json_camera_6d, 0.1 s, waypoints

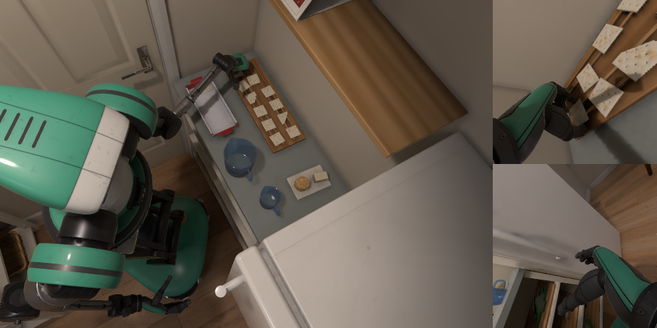R -255 477 1218, 73 -55 39, 56 82 10, 96, tips 15 -12 123, 21 106 124, 4 106 125, -13 107 122, -28 104 102. L -42 -419 1478, -24 4 97, -87 43 -24, 31, tips 15 -15 125, 15 -78 126, 6 -44 72, -10 -40 64, -22 -40 58. Base. Camera 2089, 7 -37 -93
{"right": {"position": [-0.255, 0.477, 1.218], "rotation": [0.380, -0.148, -0.913, 0.564, 0.819, 0.101], "gripper": 0.096, "thumb": [0.015, -0.012, 0.123], "index": [0.021, 0.106, 0.124], "middle": [0.004, 0.106, 0.125], "ring": [-0.013, 0.107, 0.122], "little": [-0.028, 0.104, 0.102]}, "left": {"position": [-0.042, -0.419, 1.478], "rotation": [0.423, 0.903, 0.070, -0.873, 0.427, -0.237], "gripper": 0.031, "thumb": [0.015, -0.015, 0.125], "index": [0.015, -0.078, 0.126], "middle": [0.006, -0.044, 0.072], "ring": [-0.010, -0.040, 0.064], "little": [-0.022, -0.040, 0.058]}, "base": [0.000, 0.000, 0.000]}

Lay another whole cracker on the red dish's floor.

{"right": {"position": [-0.255, 0.476, 1.217], "rotation": [0.380, -0.149, -0.913, 0.564, 0.820, 0.101], "gripper": 0.096, "thumb": [0.015, -0.012, 0.123], "index": [0.021, 0.106, 0.124], "middle": [0.004, 0.106, 0.125], "ring": [-0.013, 0.107, 0.122], "little": [-0.028, 0.104, 0.102]}, "left": {"position": [-0.041, -0.424, 1.468], "rotation": [0.416, 0.907, 0.068, -0.877, 0.419, -0.235], "gripper": 0.016, "thumb": [0.015, -0.019, 0.124], "index": [0.015, -0.074, 0.126], "middle": [0.006, -0.044, 0.072], "ring": [-0.010, -0.041, 0.063], "little": [-0.022, -0.040, 0.057]}, "base": [0.000, 0.000, -0.001]}
